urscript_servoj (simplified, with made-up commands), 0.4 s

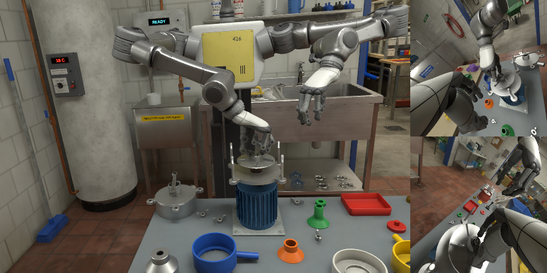R joints 90 33 -95 97 103 -34 -19, 597 86 242, 0 -2 -100, -4 100 -2, 10, tips 17 34 122, 19 71 124, 7 49 68, -11 47 60. L joints 65 83 -69 130 75 -44 23, 573 251 342, 0 0 -100, -71 70 0, 40, tips 14 -23 134, 26 -78 135, 7 -79 135, -11 -43 71. Torso joints 818. Base. Camera 1456 41 602, -94 -12 -32, -10 99 -7
right: servoj([1.5660, 0.5680, -1.6503, 1.6880, 1.8058, -0.5876, -0.3327])
right: rq_move(231)
right: set_thumb([0.017, 0.034, 0.122])
right: set_index([0.019, 0.071, 0.124])
right: set_middle([0.007, 0.049, 0.068])
right: set_ring([-0.011, 0.047, 0.060])
left: servoj([1.1341, 1.4499, -1.2055, 2.2602, 1.3106, -0.7760, 0.4058])
left: rq_move(157)
left: set_thumb([0.014, -0.023, 0.134])
left: set_index([0.026, -0.078, 0.135])
left: set_middle([0.007, -0.079, 0.135])
left: set_ring([-0.011, -0.043, 0.071])
set_torso([0.818])
set_base([0.000, 0.000, 0.0000])

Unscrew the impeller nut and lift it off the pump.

right: servoj([1.4289, 0.6177, -1.6255, 1.8776, 0.9410, -0.6969, 0.7915])
right: rq_move(235)
right: set_thumb([0.016, 0.034, 0.121])
right: set_index([0.019, 0.069, 0.124])
right: set_middle([0.007, 0.047, 0.077])
right: set_ring([-0.011, 0.045, 0.066])
left: servoj([1.1087, 1.4407, -1.1777, 2.2596, 1.3022, -0.7901, 0.4072])
left: set_thumb([0.014, -0.022, 0.134])
set_torso([0.819])
set_base([0.000, 0.000, -0.0005])
